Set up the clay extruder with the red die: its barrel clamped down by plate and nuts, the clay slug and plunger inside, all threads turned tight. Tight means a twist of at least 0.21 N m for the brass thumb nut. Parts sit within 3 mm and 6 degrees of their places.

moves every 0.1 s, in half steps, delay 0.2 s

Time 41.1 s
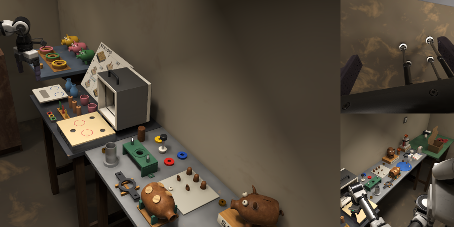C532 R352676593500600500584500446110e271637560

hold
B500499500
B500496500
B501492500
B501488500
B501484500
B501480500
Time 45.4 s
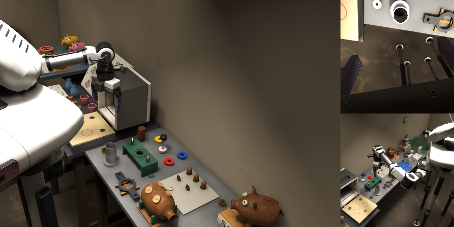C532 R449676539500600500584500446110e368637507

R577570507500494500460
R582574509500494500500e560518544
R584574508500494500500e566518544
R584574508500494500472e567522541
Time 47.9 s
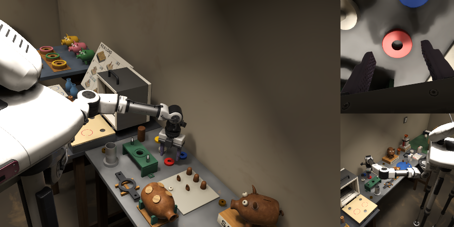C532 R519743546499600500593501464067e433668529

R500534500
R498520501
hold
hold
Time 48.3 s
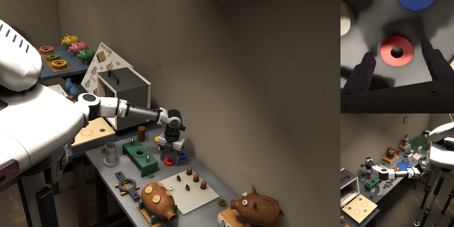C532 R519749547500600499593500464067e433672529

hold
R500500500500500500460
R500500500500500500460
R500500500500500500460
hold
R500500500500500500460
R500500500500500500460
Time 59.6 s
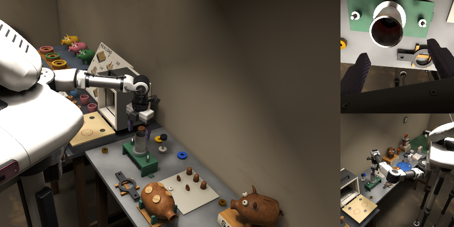C532 R483707535499600499579500439090e394646523

R485554433499538498500e485522500
R485554433498540501500
R485554433498540501500
R485556435500540500500
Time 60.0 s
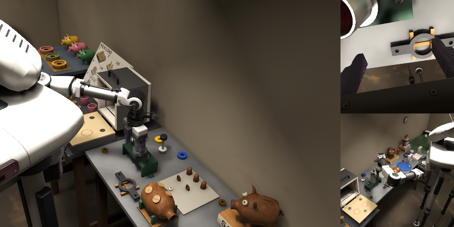C532 R480717521499600500560500420094e390651523

R488560440500538500500
R488564446500538500500e505532507
R492568460498536501500e508532508
R494566474498540501500e505530507
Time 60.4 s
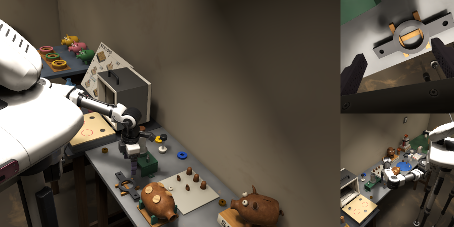C532 R477728508499600500535500406094e390657525

R497544488499562498500e503518503
R498518496499586498500e504502500
R501500502500598500500e503492501
R501498502500602500500
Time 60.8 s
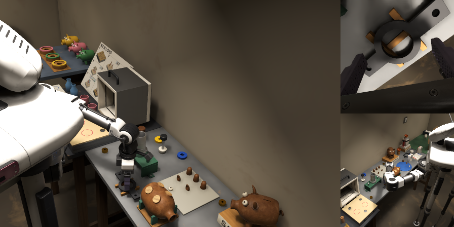C532 R475741502499600499503499400094e391663526

R500500500499604498500e497494499
R500498500499598498500
R500500500500562500500
R500500500500526500500
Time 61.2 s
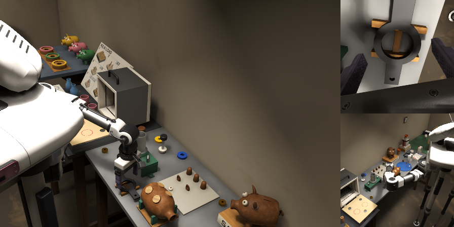C532 R475741502499600499437499422094e391662526

R500500500500504500500
hold
R500500500
hold
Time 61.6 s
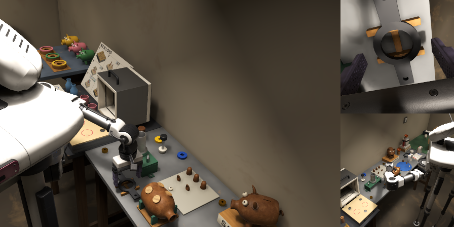C532 R475741502499600499418499443094e392661526

hold
R500514500
R502528499
R502534499503500501500
R500528500
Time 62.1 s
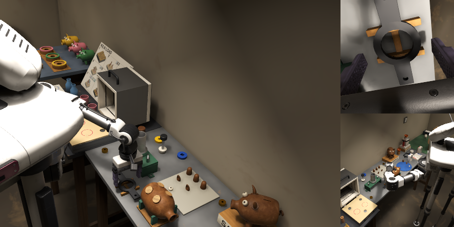C532 R475742502499600499418499442094e392662526

R499516498
hold
hold
hold
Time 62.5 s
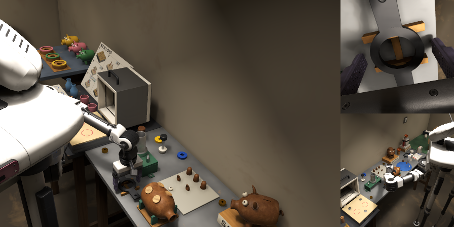C532 R475747502499600500418499442094e393665526

R501500502500500500460
R500500500500500500460
R500500500500500500460
hold
R500500500500500500460
R500500500500500500460
R500500500500500500490
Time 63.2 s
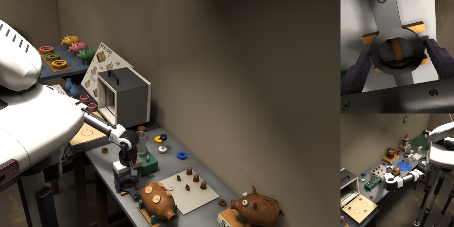C532 R475747501499600500418499442074e393665526

R500500500500500500490
R500480500500500500490
R500446500e491464495
R500414500e485444491
R500396500e486444488
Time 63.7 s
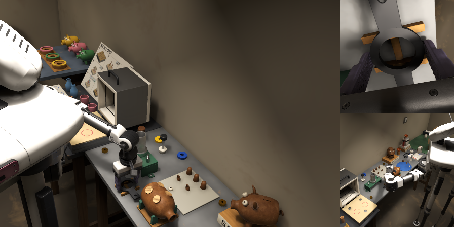C532 R475746501499600500418499442073e393664526

R502390499e484446487
R502388499e487446486
R502392510498500501500e487448484
R505398526e489458485
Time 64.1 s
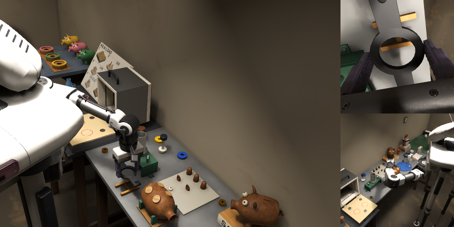C532 R476727502499600501418499442073e390653524

R511416552e496472491
R517442575e504488498
R521468595e510500504
R523486605e517508508
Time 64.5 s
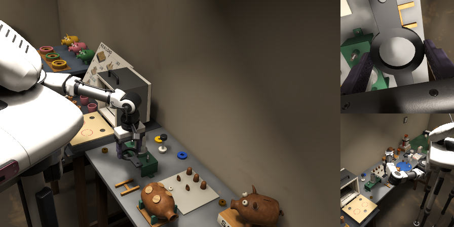C532 R476706507499600500418499443073e389645521

R524496607e523514512
R524504609e525514513
R521516595e527514512
R515532576e523522512
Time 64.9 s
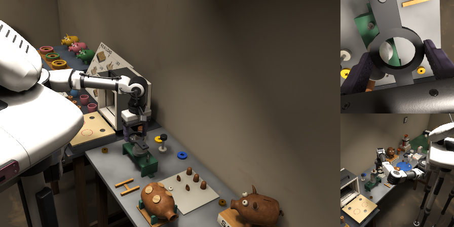C532 R481702527498600499418498443073e392646523

R509534548e513524510
R505522522e504514505
Re500500500
R499500498500500500500
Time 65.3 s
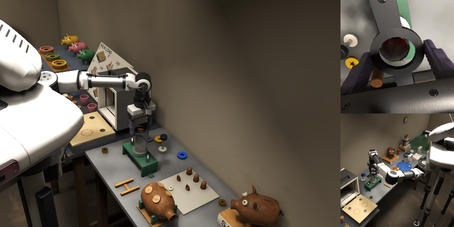C532 R484707543498600499418498442073e397650525

hold
hold
hold
R501508502
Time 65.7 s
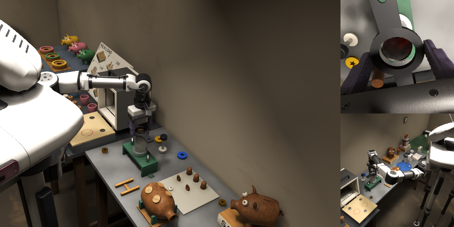C532 R484708543499600499418498443073e397650525

R503516501502500499500
R503522501
R500522500
R500528500
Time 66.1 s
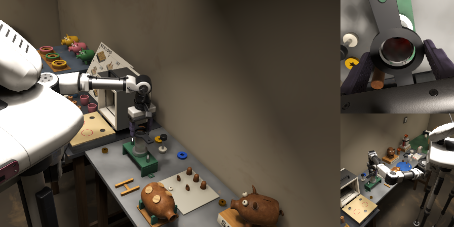C532 R485710543499600500418499443073e397651526

R500536500
R500544500e502518504
R500546500e499516503
R500542500
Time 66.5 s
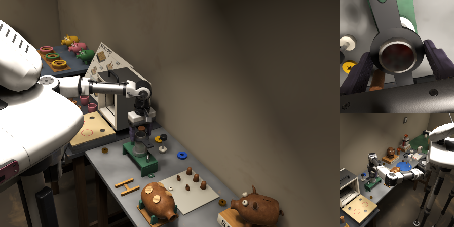C532 R485716543499600500418499442073e397654526

R500536500
R500522500
hold
R500498500
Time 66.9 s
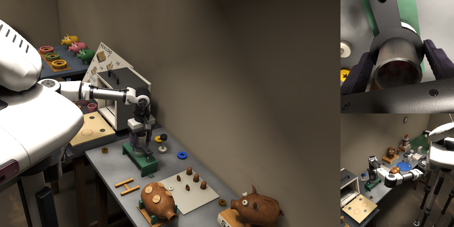C532 R485725543499600500418499443073e397658527

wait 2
R500502500
R500508500
R499516498
R499524498
